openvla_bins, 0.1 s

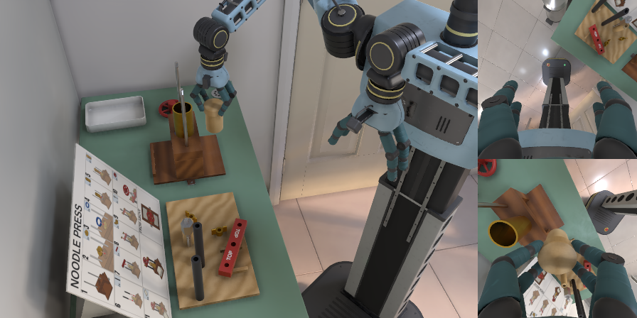R -69 -149 1300, -1 71 70, 94 24 -23, 38, tips 19 -27 130, 19 27 131, -19 28 131, -19 -28 131. L 242 -15 881, 0 71 71, -70 -50 50, 112, tips 19 66 131, 19 -66 131, -19 -66 131, -19 66 131. Base. Camera 1083, 1 -71 -71

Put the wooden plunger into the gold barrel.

115 116 126 128 128 128 54 128 128 128 128 128 128 128 128 128 128 128 128 128 128 128 128 128 128 255 128 128 128 128 128 128 128 128 128 128 128 128 128 128 128
